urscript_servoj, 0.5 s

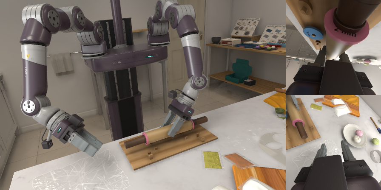R joints 40 66 10 83 -100 -54 -3, 523 -339 1033, 56 57 -60, 83 -42 38, 50. L joints -12 63 29 67 73 41 33, 475 -42 962, -4 -63 -78, 100 -7 0, 44. Torso joints 919. Base. Camera 1032 -400 1387, -84 39 -37, 45 89 -9
servoj([0.6894, 1.1551, 0.1766, 1.4561, -1.7457, -0.9450, -0.0557]) # right
rq_move(120) # right
servoj([-0.2097, 1.0935, 0.5063, 1.1660, 1.2663, 0.7122, 0.5764]) # left
rq_move(135) # left
set_torso([0.919])
set_base([0.000, 0.000, 0.0000])

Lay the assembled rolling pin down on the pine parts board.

servoj([0.6899, 1.1548, 0.1771, 1.4568, -1.7455, -0.9454, -0.0570]) # right
servoj([-0.2065, 1.1762, 0.5010, 1.0994, 1.2838, 0.7165, 0.5549]) # left
rq_move(160) # left
set_base([0.000, 0.000, -0.0001])
